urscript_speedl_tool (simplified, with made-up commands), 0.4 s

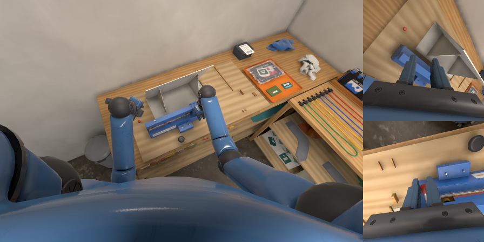R 116 783 435, 0 100 0, -91 0 -42, 17. L -210 638 396, -1 87 50, 50 -43 75, 32. Base. Camera 1711, 0 89 46, 100 0 0

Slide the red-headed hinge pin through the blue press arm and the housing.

right: speedl(in_tool([-0.008, 0.000, 0.001, 0.00, 0.00, 0.00]), a=5)
right: rq_move(254)
left: speedl(in_tool([0.000, 0.000, 0.000, 0.00, 0.00, 0.00]), a=5)
left: rq_move(168)
set_base([0.000, 0.000, 0.000])
